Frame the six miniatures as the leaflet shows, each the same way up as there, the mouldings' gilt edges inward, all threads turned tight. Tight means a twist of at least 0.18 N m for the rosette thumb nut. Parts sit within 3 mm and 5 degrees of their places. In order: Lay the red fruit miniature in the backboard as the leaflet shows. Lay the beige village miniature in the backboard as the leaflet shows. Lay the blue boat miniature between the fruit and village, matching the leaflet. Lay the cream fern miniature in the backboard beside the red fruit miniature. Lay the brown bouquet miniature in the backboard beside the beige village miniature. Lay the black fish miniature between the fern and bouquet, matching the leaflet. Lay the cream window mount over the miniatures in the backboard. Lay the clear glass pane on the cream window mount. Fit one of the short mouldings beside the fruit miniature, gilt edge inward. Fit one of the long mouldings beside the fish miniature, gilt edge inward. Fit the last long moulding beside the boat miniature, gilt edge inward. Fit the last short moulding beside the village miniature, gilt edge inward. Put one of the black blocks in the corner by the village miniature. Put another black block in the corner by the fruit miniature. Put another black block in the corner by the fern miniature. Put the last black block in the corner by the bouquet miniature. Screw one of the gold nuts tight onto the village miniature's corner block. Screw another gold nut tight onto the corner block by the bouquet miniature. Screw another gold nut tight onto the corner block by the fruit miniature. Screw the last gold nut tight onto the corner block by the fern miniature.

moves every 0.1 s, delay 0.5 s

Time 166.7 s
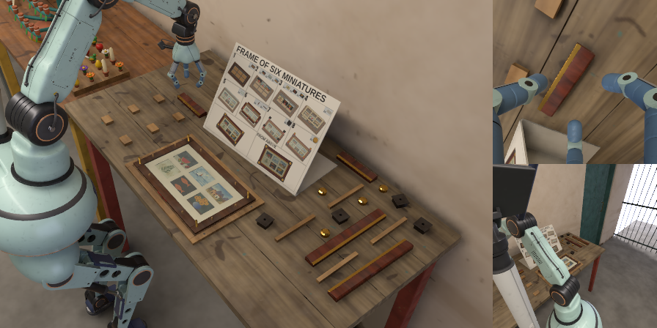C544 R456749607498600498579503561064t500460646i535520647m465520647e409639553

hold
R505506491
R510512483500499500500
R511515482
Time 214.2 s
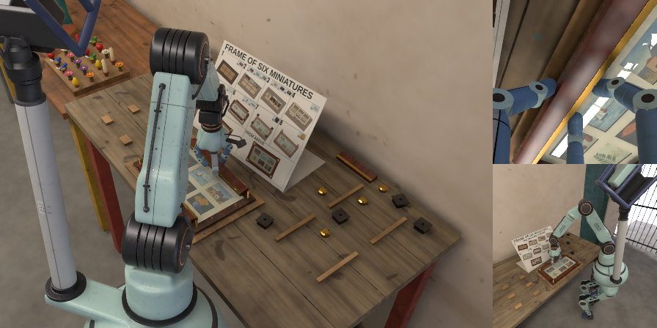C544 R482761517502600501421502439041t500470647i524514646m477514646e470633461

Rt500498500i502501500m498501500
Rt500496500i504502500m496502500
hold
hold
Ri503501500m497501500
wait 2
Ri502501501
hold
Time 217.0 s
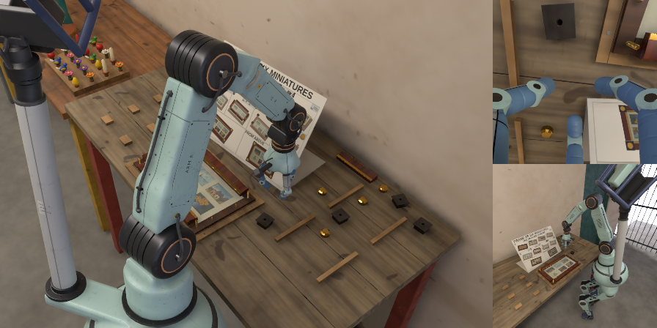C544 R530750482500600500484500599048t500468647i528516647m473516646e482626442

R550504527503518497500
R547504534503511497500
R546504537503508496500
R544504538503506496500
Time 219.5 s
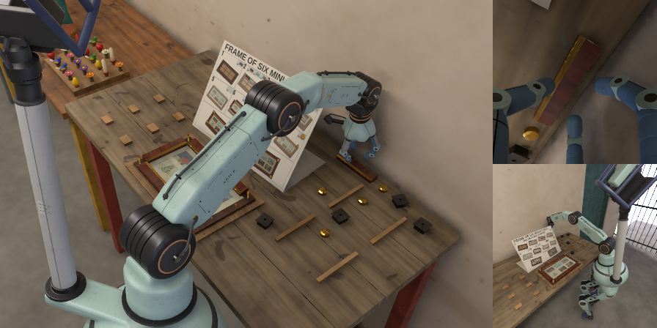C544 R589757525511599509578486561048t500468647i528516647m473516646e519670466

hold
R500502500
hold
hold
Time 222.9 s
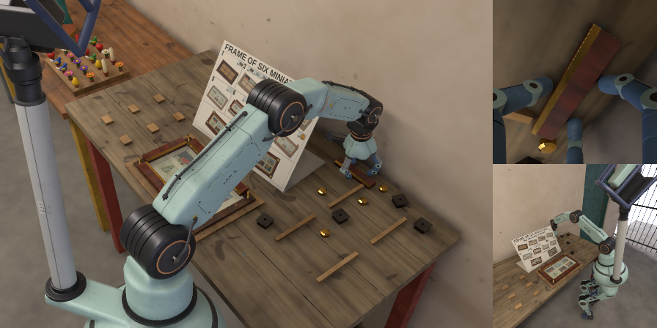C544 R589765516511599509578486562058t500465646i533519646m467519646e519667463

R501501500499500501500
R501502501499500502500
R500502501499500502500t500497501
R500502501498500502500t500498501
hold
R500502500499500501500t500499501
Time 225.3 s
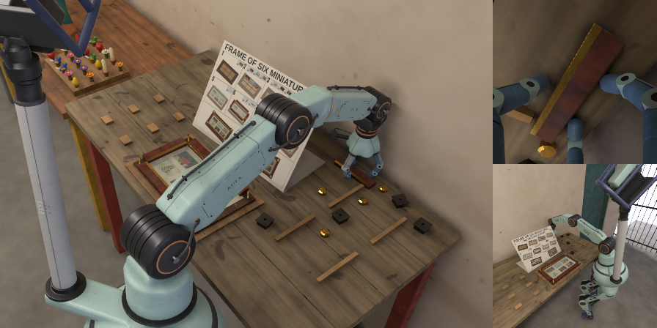C544 R589766516500600500578500562060t500462646i533519647m468519646e523677466

Rt500504498i496496498m504497498
Ri497496497
Rt500508498i495494498m506495498
Rm504495499
hold
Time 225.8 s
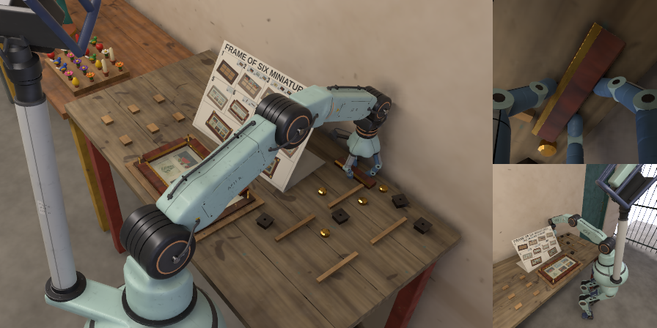C544 R589766516501600500578500562043t500471647i525515647m475515647e523677466

Rt500507498i498494499m502495499
hold
R500495500
R500486500
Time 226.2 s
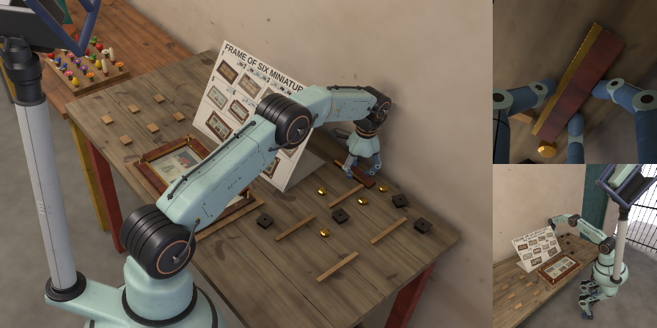C544 R589766516500600500578500562039t500471647i522514646m477515646e523678466

R499473498
R498461495i498494499m501495499
R493461483500502500500
R484477466500503501500
R478490454500504501500
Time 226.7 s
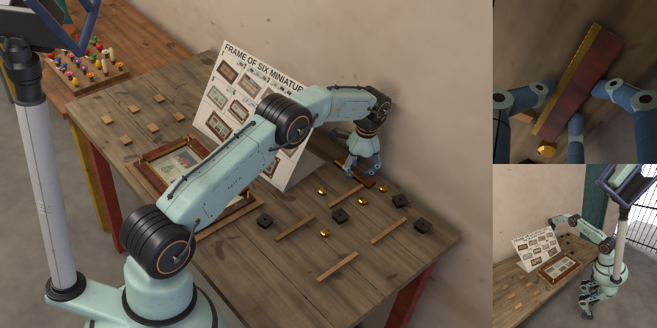C544 R589765516500600500578500562039t500470647i522514646m477515646e523677466

R476496450499505500500
R474498449499505500500
R473500451499506501500
R471500453499508501500
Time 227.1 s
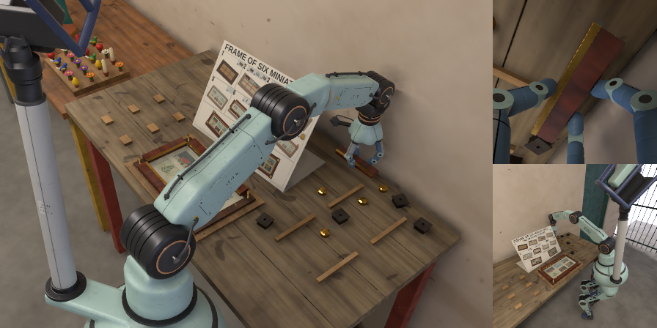C544 R588751513501600500579499561039t500470647i523514647m477514646e520667462

R465500457499512501500
R459499464499516501500
R453499470499520501500
R450500478499524501500
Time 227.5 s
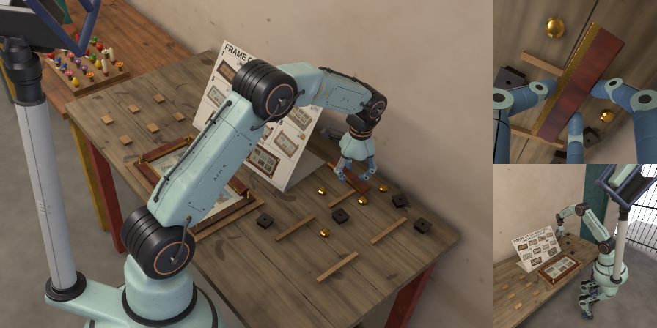C544 R577749492501600501583499556039t500470647i523514647m477514646e511646452

R446500487499527501500
R444500495500530501500
R445499500500531501500
R445499503500531501500
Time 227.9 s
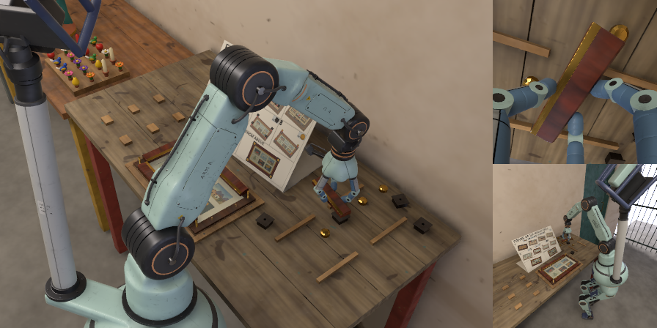C544 R561749474500600500591500541039t500470647i522514647m477514646e500633443

R445500505500531501500
R445500505500531502500
R445500505500532502500
R446502505500531502500
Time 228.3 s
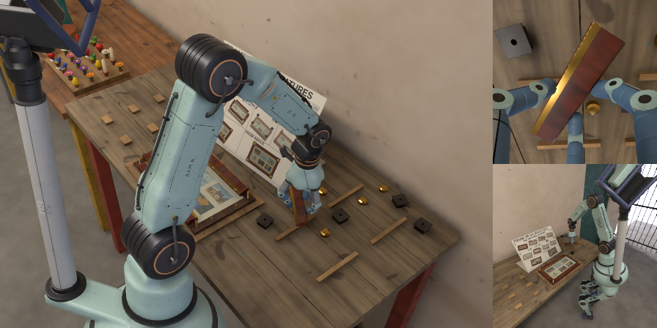C544 R538749468500600501600500501039t500470647i522514647m477514646e485624437

R449506506500529501500
R461513505500522501500
R480519503501511501500
R493518501501505501500
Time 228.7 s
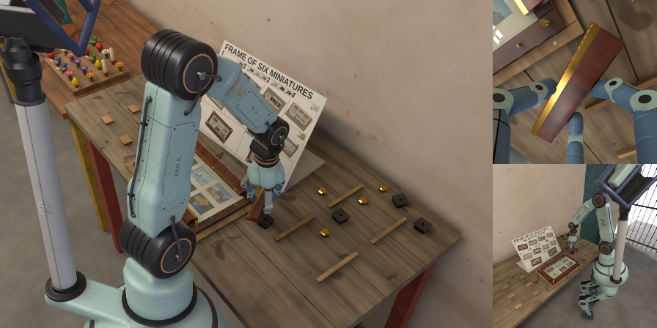C544 R514749470500600501590500456039t500470647i522514647m477514646e472620432

hold
R500502500500500501500
hold
R500500501
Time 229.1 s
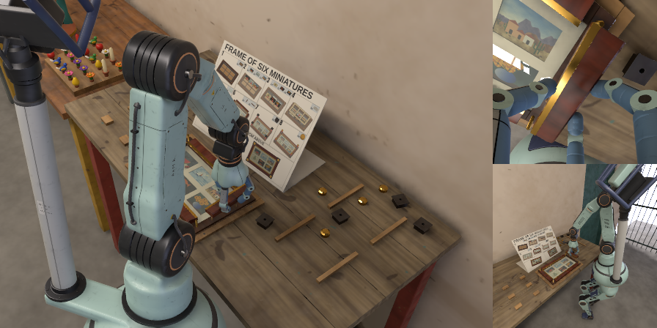C544 R493752472501600500564500423039t500470647i522514647m477514646e467618429

hold
hold
R500499501
hold
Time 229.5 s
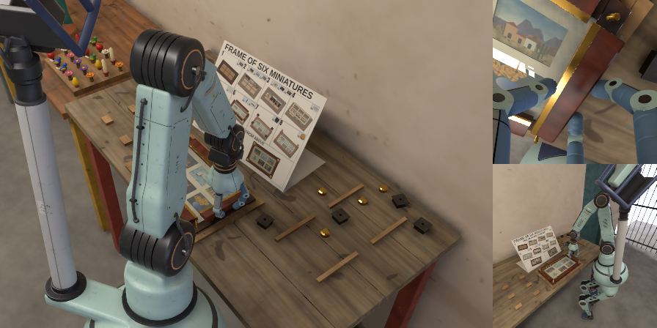C544 R491757473500600501561501421039t500470647i522514647m477514646e469620433

hold
hold
R498504499
R497508499500501500500
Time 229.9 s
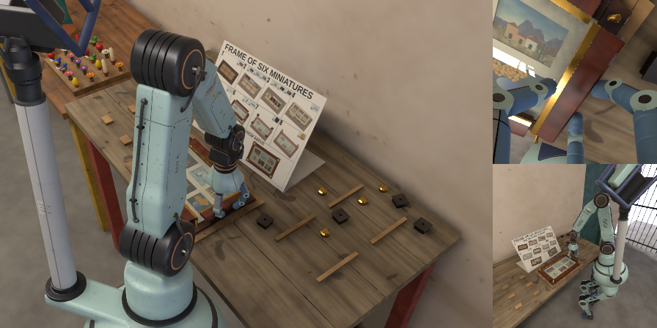C544 R491757473499600501561501421039t500470647i522514647m477514646e469620433

R498507499
R500505500
R500504500
R500504500
hold
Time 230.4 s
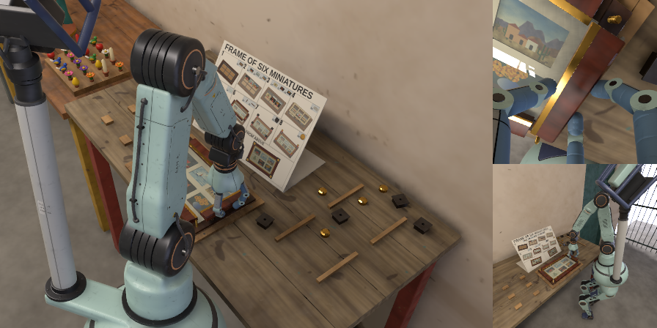C544 R491757473499600501561501421039t500470647i522514647m477514646e469620433

hold
hold
R500502501
R499502501
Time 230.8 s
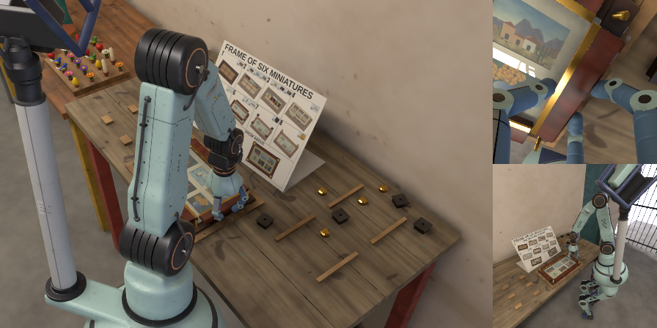C544 R490759473499600501560501420039t500470647i522514646m477514646e470621436

R499501501
hold
hold
R501502500
R501502499i496496498m504497498
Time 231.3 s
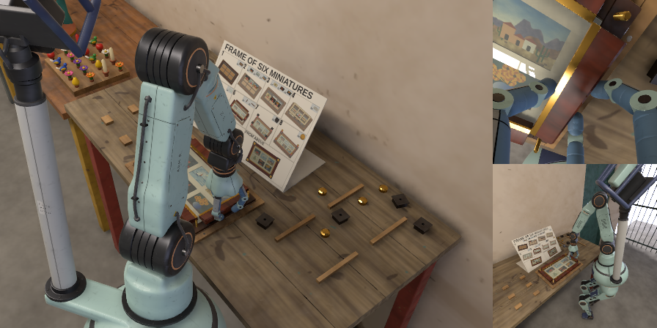C544 R490760473499600501560501420039t500470647i522514646m477514646e470621436

R501501499
R501501498
hold
Rm502496500
hold
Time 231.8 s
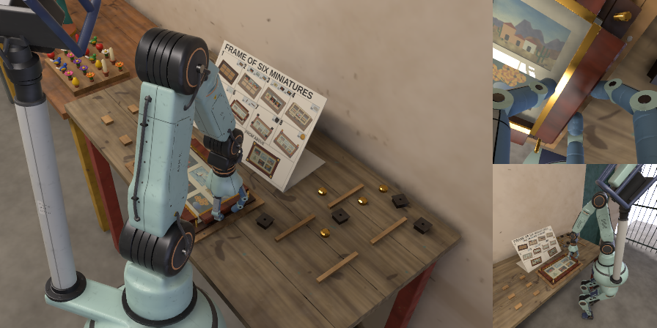C544 R490760473499600501560501420039t500470647i521514646m477514646e470621436

hold
R501501501
hold
R501501501i498496499m501495499
R501501502
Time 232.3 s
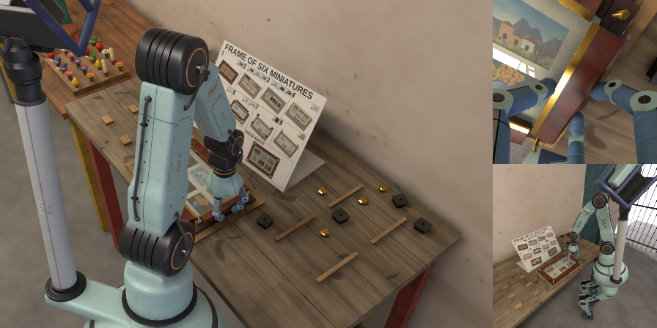C544 R490760473499600501560501420037t500470647i521514646m479514645e470621436

hold
Ri497496499m503497499
hold
hold
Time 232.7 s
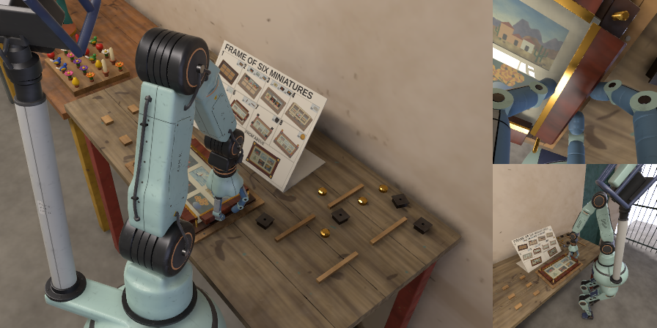C544 R490760473499600501560501420037t500470647i520514646m479514646e470621436

R499501500
R499501499
R499501499
R498501499
hold
R498501498
hold
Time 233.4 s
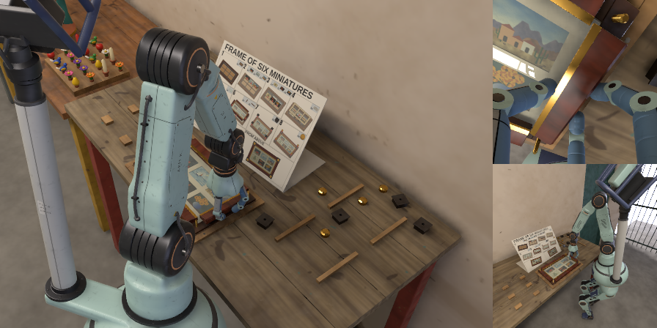C544 R490760473499600501560501420037t500470647i520514646m480515646e470621436

hold
hold
hold
hold
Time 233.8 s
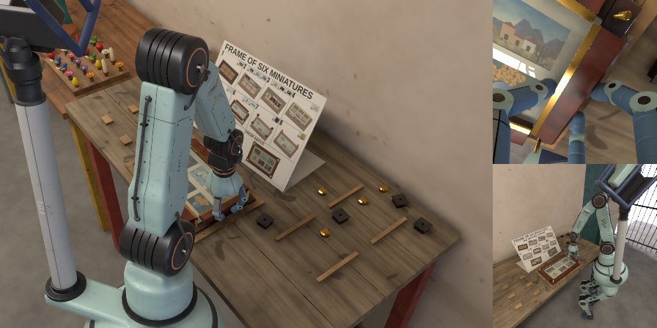C544 R490760473499600501560501420036t500471647i520514646m480515646e470621436

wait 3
R501502499
R501504500
R500504500
hold
hold
Rt500505499i498497499m501497499
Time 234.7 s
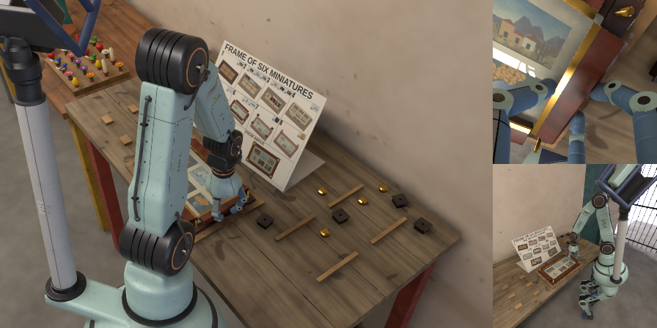C544 R490760472499600501560501420036t500470647i520514646m480515646e470621436

Rt500502500i499499500m500499500
Rt500499500i501501500m499501500
Rt500497500i503502500m497502500
Rt500495500i505502500m495502500
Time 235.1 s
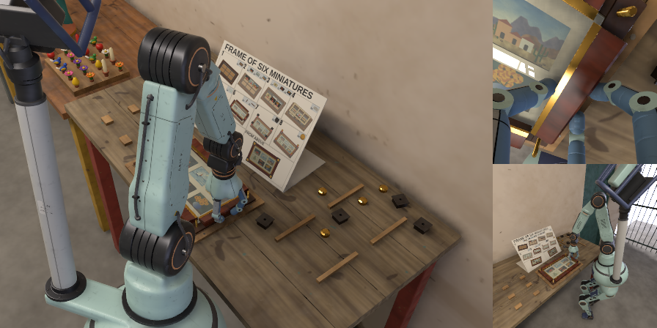C544 R490762472499600501560501420036t500470647i520514646m480515646e471621437

Rt500495499i508503500m493502500
Rt500497499i507501500m494501500
Rt500501500m496500501
Rt500502500
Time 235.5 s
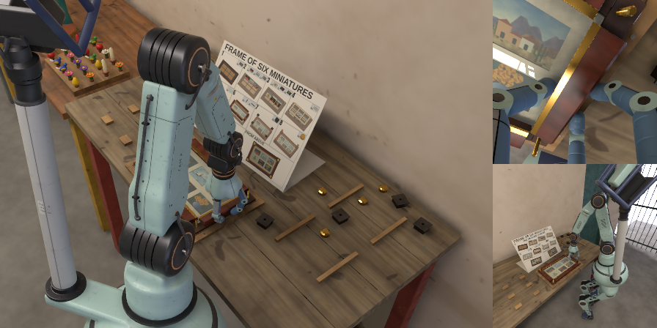C544 R490762472499600501560501420039t500469647i520515646m480515646e471621437

Rm498500500
Ri501500501m499500500
hold
hold
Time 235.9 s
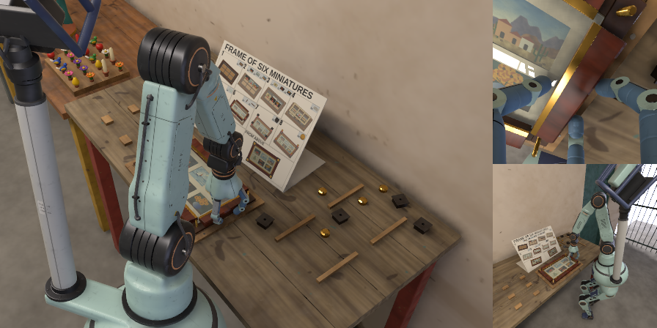C544 R490762472499600501560501420051t500464646i528517646m473517646e471621437

R504486500500499500500t500498500i502501500m498501500
R511474499500498500500
R528477498500495500500
R546486498500492500500
R556494498499491500500
R559499498499490500500
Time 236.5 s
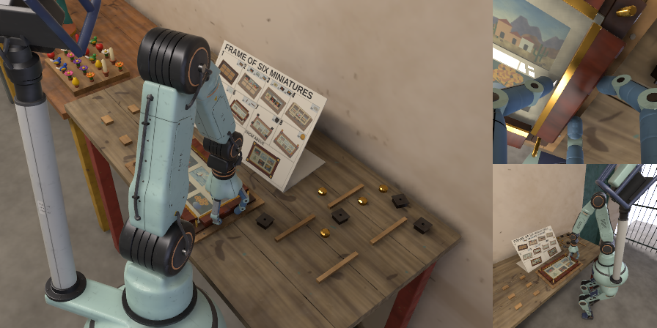C544 R490761472499600501560501420052t500466647i530517647m471517647e471621437

R560501497499489499500
R558501497500490499500
R559501497500490499500
R559501497500490498500
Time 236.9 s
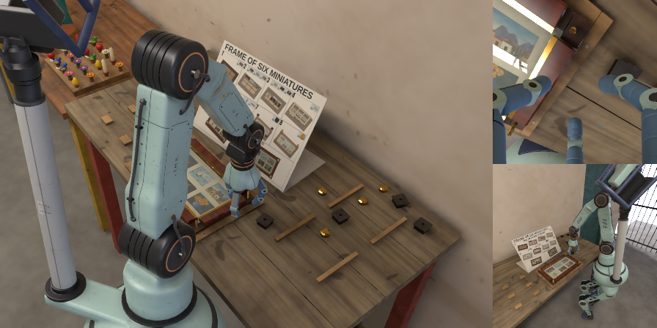C544 R504752471499600502567502426056t500464647i531518647m469518647e470619431

R559501497500489498500
R559501497499489499500
R559501497499490499500
R559501497500490499500
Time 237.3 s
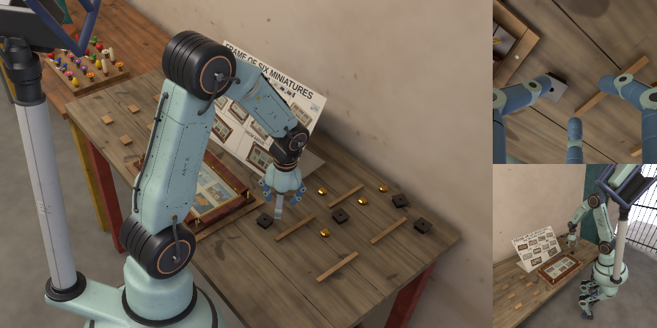C544 R530752469498600501578502437056t500464647i531518647m469518647e481623437

R558501497500490499500
R558500498500490498500
R558500498500490498500
R559501497500489499500
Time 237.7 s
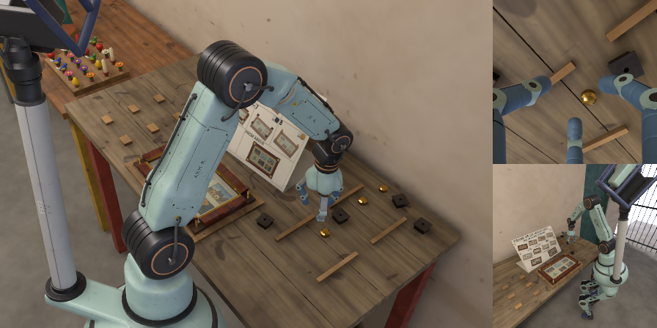C544 R556752467498600500587501450056t500464647i531518647m469518647e496630440

R558501497500490499500
R558501497501490499500
R557501498501490499500
R554502498500491499500
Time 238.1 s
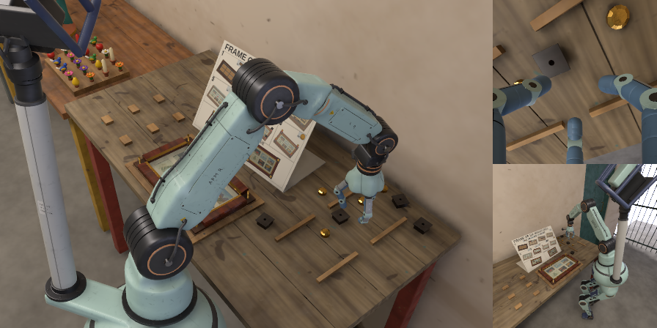C544 R582752466499600500593501464056t500464647i531518647m469518647e511640441

R541505498500493499500
R526508499500495499500
R512506500
hold
